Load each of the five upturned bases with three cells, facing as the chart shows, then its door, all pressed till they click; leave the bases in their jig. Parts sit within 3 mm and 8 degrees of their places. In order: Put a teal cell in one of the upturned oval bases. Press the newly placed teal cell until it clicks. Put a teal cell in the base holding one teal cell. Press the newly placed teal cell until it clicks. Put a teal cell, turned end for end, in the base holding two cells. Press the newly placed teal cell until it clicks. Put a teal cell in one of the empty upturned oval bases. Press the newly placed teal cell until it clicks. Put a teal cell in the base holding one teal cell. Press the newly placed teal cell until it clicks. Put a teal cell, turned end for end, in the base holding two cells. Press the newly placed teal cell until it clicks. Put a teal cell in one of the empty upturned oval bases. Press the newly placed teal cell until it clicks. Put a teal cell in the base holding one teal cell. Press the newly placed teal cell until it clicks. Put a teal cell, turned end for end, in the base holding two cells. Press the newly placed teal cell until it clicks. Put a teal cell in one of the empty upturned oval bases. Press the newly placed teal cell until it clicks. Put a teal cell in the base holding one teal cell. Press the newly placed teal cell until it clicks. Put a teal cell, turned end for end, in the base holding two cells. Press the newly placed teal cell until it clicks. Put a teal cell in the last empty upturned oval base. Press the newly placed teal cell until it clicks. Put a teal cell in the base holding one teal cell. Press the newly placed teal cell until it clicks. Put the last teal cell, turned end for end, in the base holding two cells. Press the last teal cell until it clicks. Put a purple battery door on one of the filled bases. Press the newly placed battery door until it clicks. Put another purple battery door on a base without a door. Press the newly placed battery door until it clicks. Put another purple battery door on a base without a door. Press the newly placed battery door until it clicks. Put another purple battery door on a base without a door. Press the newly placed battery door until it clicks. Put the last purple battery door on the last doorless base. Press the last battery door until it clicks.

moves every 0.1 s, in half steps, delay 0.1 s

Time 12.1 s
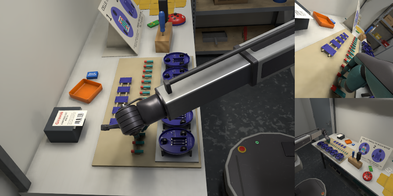C544 R475689397500600500507500600000t515535622i516562622m506536587r492531578l482532570e499635379

Ri500496499
Ri500497500
Ri500503501
Ri500503501
Ri500499500
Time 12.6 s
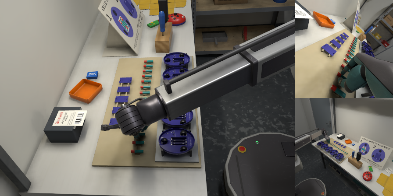C544 R475689397500600500507500600000t515535622i516562622m506536587r492531578l482532570e499635379

Ri500496499
Ri501495499
hold
Ri500499500
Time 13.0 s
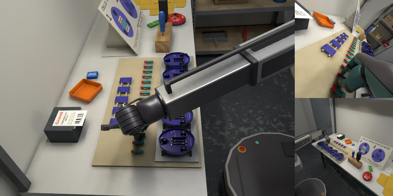C544 R475689397500600500507500600000t515535622i517558621m506536587r492531578l482532570e499635379

Rt500503499i499501500
Rt500508497i500496499m500499496r500499497l501500497
Rm500498496r500499496l501499496
Ri501494498m500498496r500499496
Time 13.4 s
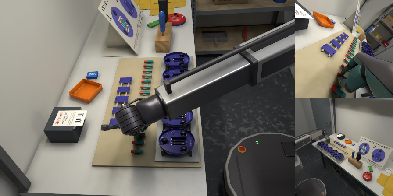C544 R475689397500600500507500600000t515537621i516558622m506536585r492531577l482532569e499635379

Rt501506499m500498496r500499496l501499496
Rm500498496r500499496l501500496
Ri501495499m500499496r500499496
Rm500499496r500499496l501500497
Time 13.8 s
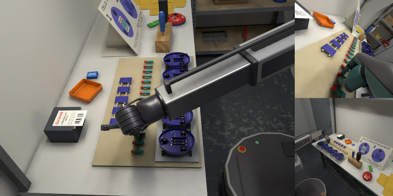C544 R475689397500600500507500600000t515537622i516558621m506533580r492530572l483531564e499635379

R499498502
R499492502m500499496r500500496l501500498
R502482501t501507498i501494498
R511462499
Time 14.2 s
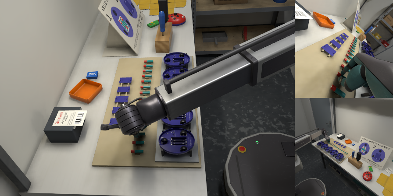C544 R475688397500600500507500600000t515538622i517558621m506533576r492529568l483531560e499633379

R528448494
R555446485
R581452477
R597464474
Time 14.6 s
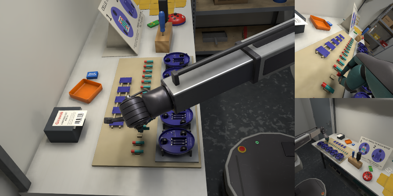C544 R486676394499600500507500600000t515538622i517558621m506532575r492529568l483531560e511623377

R601476472
R594490474
R584502477
R562514482
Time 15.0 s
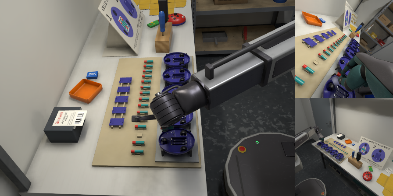C544 R507673388499600500507500600000t515538622i517558621m506532575r492529568l483531560e531621373

R539520490
R515514497
hold
hold
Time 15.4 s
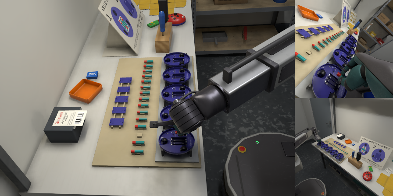C544 R512676386499600500507500600000t515538622i517558621m506532575r492529568l483531560e535623372

R499500502
hold
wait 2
R491508498508502499500
R485518496517506498500
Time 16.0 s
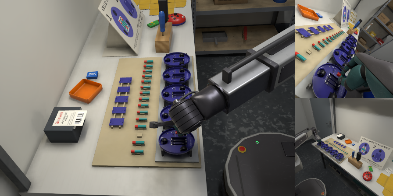C544 R512676386500600503508497600000t515538622i517558621m506532575r492529568l483531560e534624370

R485524496518508499500
R490524500516506500500
R494520501
R496514502503502500500
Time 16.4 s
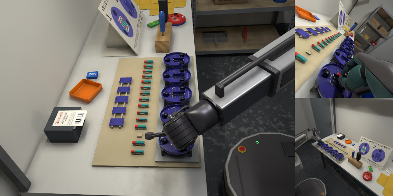C544 R510681385501599513512486598000t515538622i517558621m506532575r492529568l483531560e530631365

R499508502
R500504503498500499500t501506498i500496499
R500500503496500499500t500502500i500499500r500500499
R499496504494500501500t500499500i501500500r500500501
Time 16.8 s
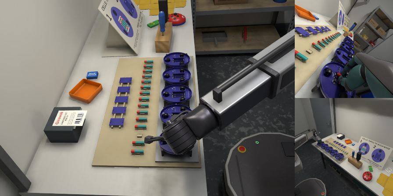C544 R510683385502599513513487598000t515538622i517558621m506532575r492529568l483531560e530632365

R499496504489500501500i501500500r499500500
R499496504483500502500t500499500i500501500r500500499
R499494504483500502500t500499500r500500499
R499492502486500502500t500495500i499507501m500501504r500501503l500500502
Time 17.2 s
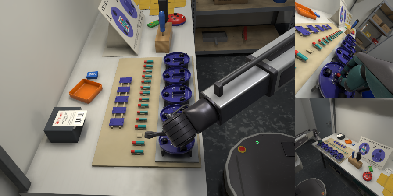C544 R510682386500600503513497599000t515537622i517559621m506532575r492529568l483531560e531629370

R498490496486504502500t500491500i499510501m500501503r499502505
R499486489486508502500t500491500i499509501m500501503r499502505l499501508
R499490482483508502500i499506501m500501503r499501503
R499494479485508503500m500501503r500501503l500500503
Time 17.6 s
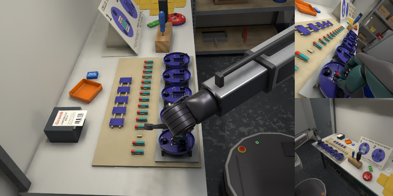C544 R510679383499600493517507598008t515528622i516569623m506533578r492531573l482531565e531624372

R500500487492504501500i499500500m500501503r500500502l500501502
R498504499i499498500m500501503r500500502l500501502
R498510503i500498500m500501503r500500502
R499516502m500501503r500500502l500501502
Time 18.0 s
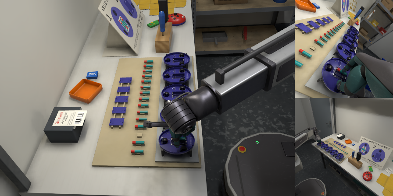C544 R510680381498599488519512597010t515527622i515569623m506535583r491531577l482532568e531624372

R499520502i500499500m500501503
R499518502m500501503l500500502
R499514502
R500512500
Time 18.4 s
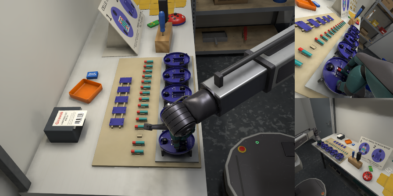C544 R510682381498599489519511598010t515527622i515567623m506536586r492531578l482532570e531626372

R498512499
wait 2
R500514500i500501500
hold
R498502499
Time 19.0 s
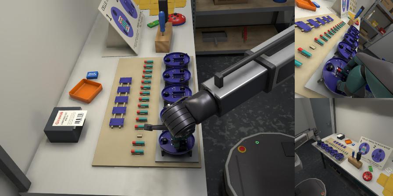C544 R510682381498599489519511598010t515527622i515567623m506536586r492531578l481532571e531627372

R498490499i499503500
R499480502t500499500i499503500
R500478503i500502500
R500486503
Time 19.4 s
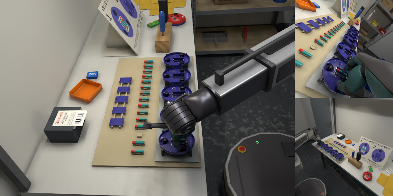C544 R510679381498599488519512597012t515526622i515570623m506536586r492531578l481532571e531623372

R499496502i500499500
hold
hold
R496492502500484500500t500502500i500497500
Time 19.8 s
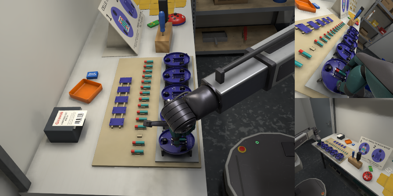C544 R510679381498599488519512597012t515526622i515569623m506536586r492531578l481532571e531623372

R490484503500464500500t501505499i501494499r500500499l501500500
R483482502502442501500t500502500i500498500
R476484502503426500500
R468488503504418501500
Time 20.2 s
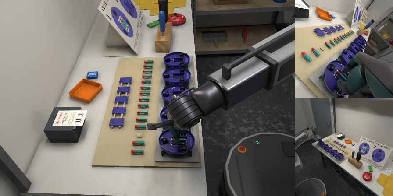C544 R507675381503599489478511597008t515528622i515566623m506536586r492531578l482532570e536620373

R460492502503412502500
R459494501502410504500
R458498502502410504500
R458502502500410503500
